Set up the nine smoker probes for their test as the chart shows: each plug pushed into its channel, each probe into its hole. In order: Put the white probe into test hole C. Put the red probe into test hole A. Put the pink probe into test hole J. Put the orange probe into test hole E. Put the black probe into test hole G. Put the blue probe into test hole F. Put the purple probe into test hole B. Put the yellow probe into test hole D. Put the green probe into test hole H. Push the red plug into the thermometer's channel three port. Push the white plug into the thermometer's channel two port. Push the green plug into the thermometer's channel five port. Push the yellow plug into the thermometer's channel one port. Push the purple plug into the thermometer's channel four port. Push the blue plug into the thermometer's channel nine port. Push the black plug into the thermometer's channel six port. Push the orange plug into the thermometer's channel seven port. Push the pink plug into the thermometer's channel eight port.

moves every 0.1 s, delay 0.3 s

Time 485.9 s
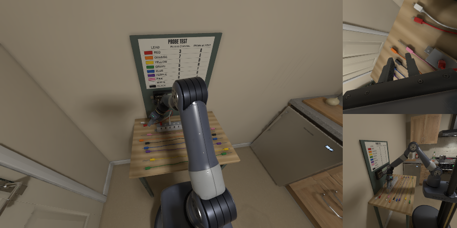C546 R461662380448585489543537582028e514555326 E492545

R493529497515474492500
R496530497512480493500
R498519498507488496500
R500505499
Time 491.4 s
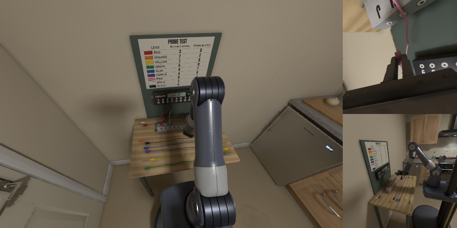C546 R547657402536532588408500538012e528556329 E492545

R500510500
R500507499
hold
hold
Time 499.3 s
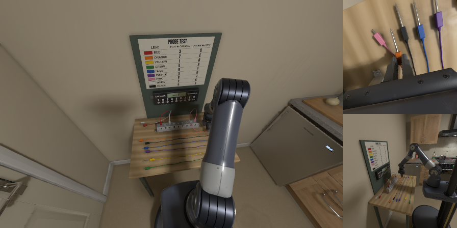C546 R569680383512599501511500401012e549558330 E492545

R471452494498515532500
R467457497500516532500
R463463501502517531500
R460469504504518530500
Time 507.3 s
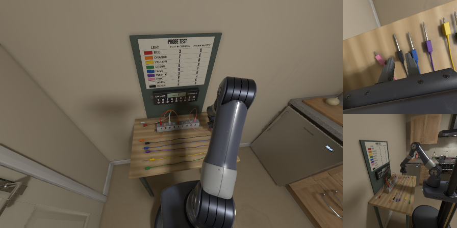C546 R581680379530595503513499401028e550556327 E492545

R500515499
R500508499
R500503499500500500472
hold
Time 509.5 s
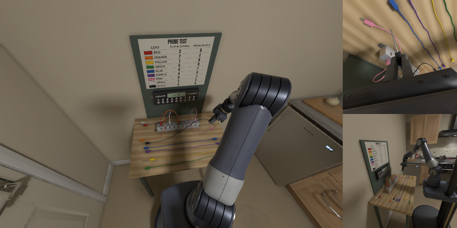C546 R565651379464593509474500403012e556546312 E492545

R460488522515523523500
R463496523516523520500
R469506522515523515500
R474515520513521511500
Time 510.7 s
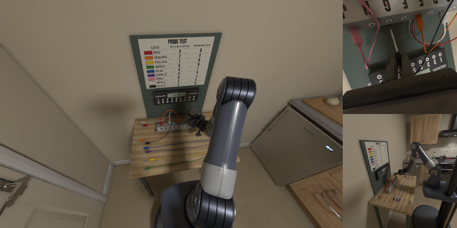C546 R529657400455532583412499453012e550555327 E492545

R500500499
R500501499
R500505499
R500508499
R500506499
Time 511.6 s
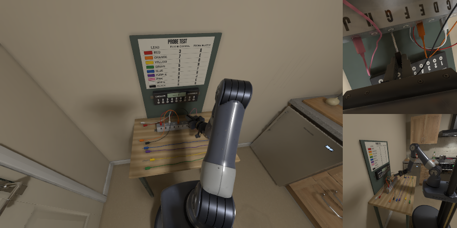C546 R529660400455532583412499452012e551559330 E492545

R500522500
R500521500
R500519500
R500518500
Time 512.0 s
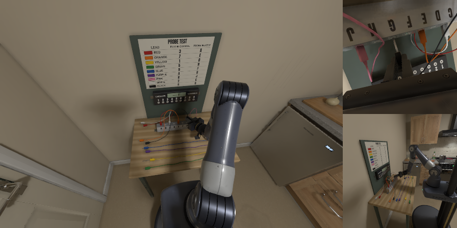C546 R529665400455531583412499452012e551562333 E492545

R500512500
R500509499
hold
R500503500
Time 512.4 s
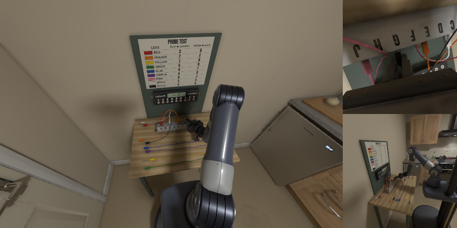C546 R529671400454531583412499452012e553569338 E492545

R500500500
R500497500
R500496499
R500496499
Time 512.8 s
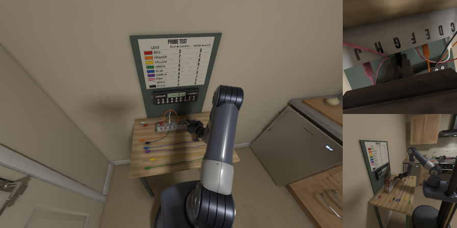C546 R529672400454531584412499452012e553570339 E492545

hold
hold
R500497499501500500510
R500497499501500500506
hold
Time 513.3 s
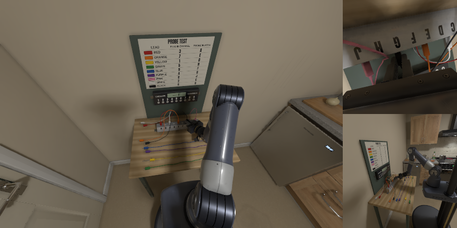C546 R529672400455532583412499453012e552569338 E492545

hold
R503494496499499500500
R506482490498497499500
R511473486496493498500
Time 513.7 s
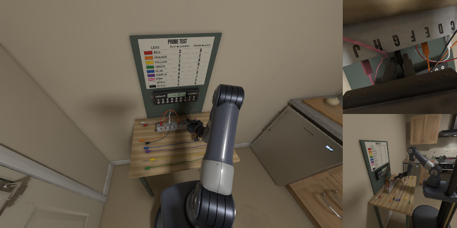C546 R529671400455532583412499452018e552568338 E492545

R515470485493486496500
R520473485491482493510
R523477484489481491500
R526481483488479489500
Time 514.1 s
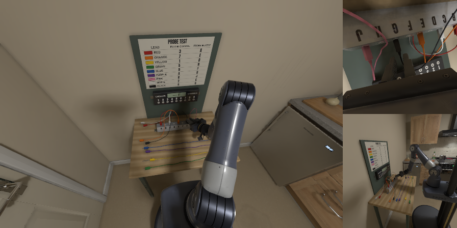C546 R532663396449536578416499445018e555561331 E492545

R529483482487477486500
R532487481487477482500
R533491479488477479500
R534496479488477476500
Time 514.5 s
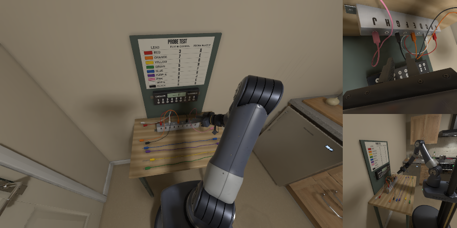C546 R543653389435555553436499423028e559550318 E492545

R534500480489478474500
R533506481491479473500
R531512481493480472500
R529518483495481470500
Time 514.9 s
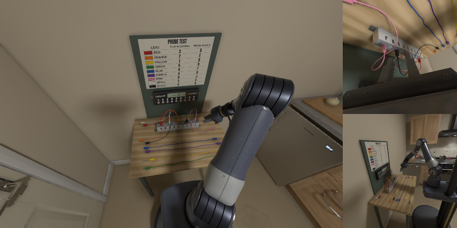C546 R557650381445581520465500406028e559547312 E492545

R527524485497483469500
R525533488499485468500
R523541490500486467500
R517544494501488472500
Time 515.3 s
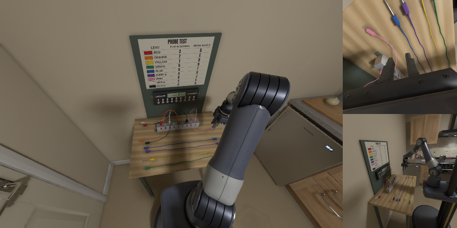C546 R571656373481598501494500400028e555545312 E492545

R510543497502492480500
R504533498502496489500
R500516499
hold
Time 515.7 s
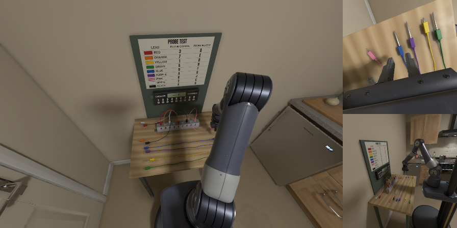C546 R580673370524597502512499401028e551548317 E492545

hold
hold
hold
R500501499
R499501499
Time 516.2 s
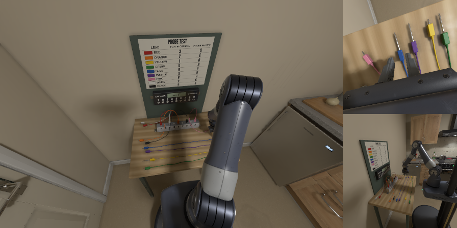C546 R580679370530595504514500401028e550552323 E492545

hold
R500500499
hold
hold
R501511499
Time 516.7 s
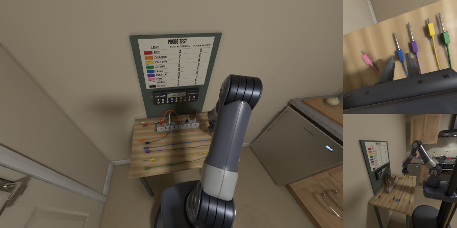C546 R580680370530595504514500401028e550552323 E492545

R502521498
R501523499
R500518499
R500512499
R501505500500500499472
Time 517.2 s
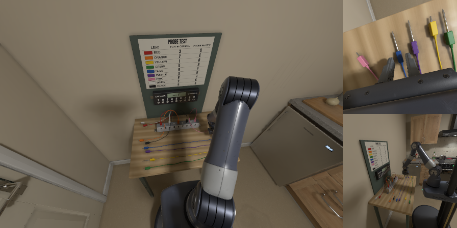C546 R581686369530595504514499401028e551555326 E492545

hold
hold
R500500498
hold
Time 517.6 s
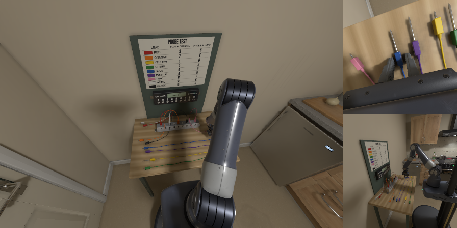C546 R581690370530595504514499401022e552558329 E492545

hold
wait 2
R499484498500501504500
R496466497499504508500
R490453496498509516500
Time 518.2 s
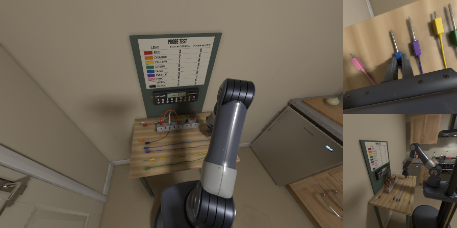C546 R581690369530595504514499401012e552558329 E492545

R483449498497513525500
R476450501499516531500
R470453504501517532500
R466457507503518532500
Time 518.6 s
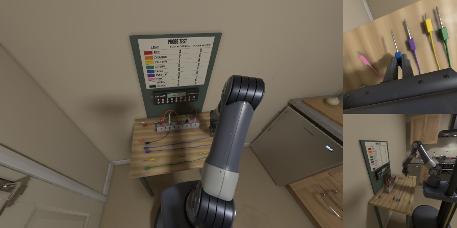C546 R579678368519598501507499400012e552551321 E492545

R464459510505519531500
R463463513508520530500
R461466516510521529500
R459471520512523527500
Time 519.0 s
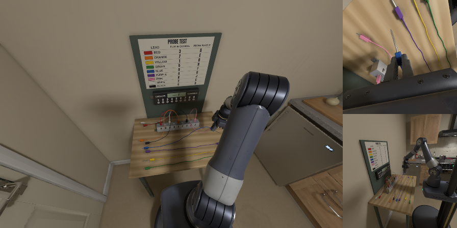C546 R567658370474596502483498402012e555545311 E492545

R458475523513524524500
R458482524515525521500
R461489525515525518500
R466496524514524514500
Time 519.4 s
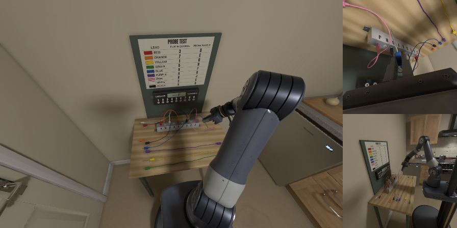C546 R550643377442576529453498412012e554541305 E492545

R471502522512522510500
R476509519510520507500
R479515517509518505500
R481525517508517504500
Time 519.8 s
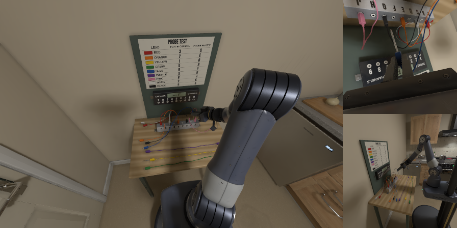C546 R533638388442550564425498433012e549539304 E492545

R484534515507515503500
R491535509505510501500
R496531504502506500500
R499518500
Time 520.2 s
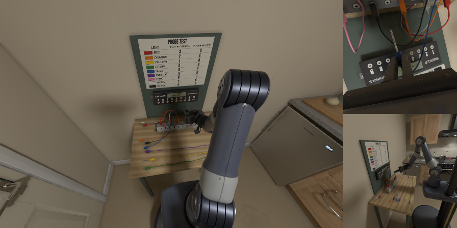C546 R524645396459536584410499456012e542545315 E492545

R500506499
hold
hold
R500500499500499501500
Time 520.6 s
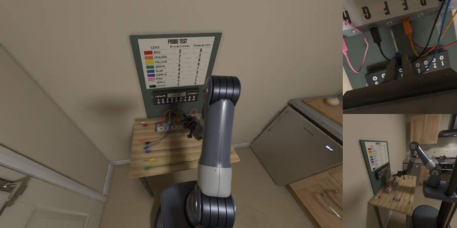C546 R521657399468532589406500466012e539555328 E492545

R500502499
R500507499
R500510499
R500507500
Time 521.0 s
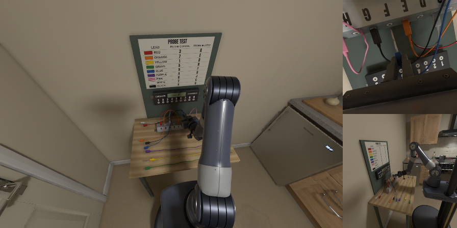C546 R521658399467532589406499465012e539555329 E492545

hold
hold
hold
hold
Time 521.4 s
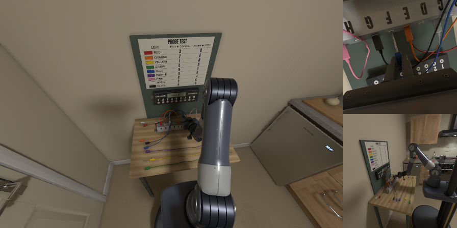C546 R521661399467532588406499465012e539558331 E492545

hold
R501499499
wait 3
R501509500
R501519500
R501522500
R501521499
R501520499
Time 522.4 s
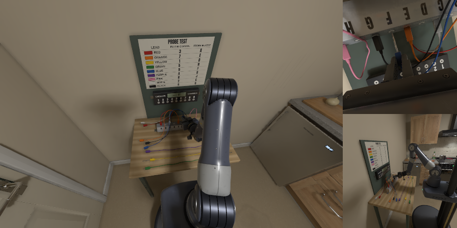C546 R521662399466532588406499465012e540559333 E492545

R500520499
R500513499
R501509499
hold
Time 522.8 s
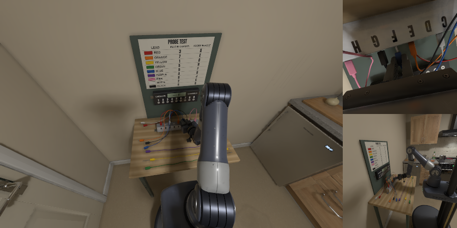C546 R521670399466531589406499465012e540567339 E492545

hold
R501502499
R501499499
R501498499
